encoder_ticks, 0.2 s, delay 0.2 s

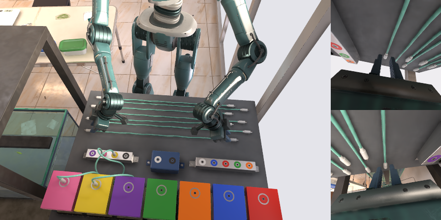R joints 46 -6 -48 43 -5 -89 -75, 573 -127 38, 24 -52 -82, 91 41 1, 22. L joints 33 40 -49 78 23 -102 -51, 437 422 37, -13 56 -82, -97 -24 -1, 22. Torso joints 482. Base. Camera 896 310 881, -50 -17 -85, -32 95 -1
2566,1983,1501,2536,1994,1036,1192,22,2418,2505,1494,2934,2315,892,1473,22,482,0,0,2048

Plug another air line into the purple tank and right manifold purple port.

2567,1989,1504,2527,1997,1049,1189,22,2411,2515,1497,2933,2317,905,1469,22,482,0,0,2048
